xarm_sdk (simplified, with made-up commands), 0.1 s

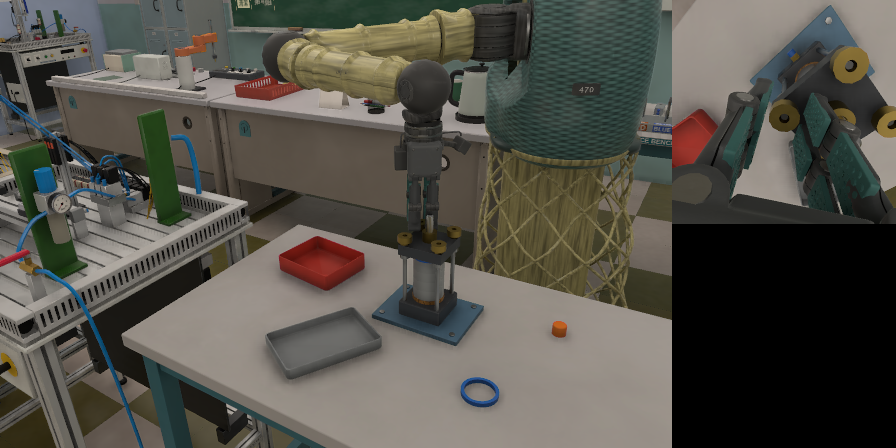R 671 -342 182, -1 0 -100, 99 17 -1, 30. Base. Camera 1600 -281 607, -88 -21 -43, -21 98 -5
arm.set_servo_cartesian([671.1, -341.8, 181.7, -179.5, -0.1, 99.5])
arm.set_gripper_position(229)
base.move(0.0, 0.0, 0.0)

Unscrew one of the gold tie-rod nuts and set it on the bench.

arm.set_servo_cartesian([672.1, -341.6, 180.7, -179.6, -0.1, 99.5])
arm.set_gripper_position(78)
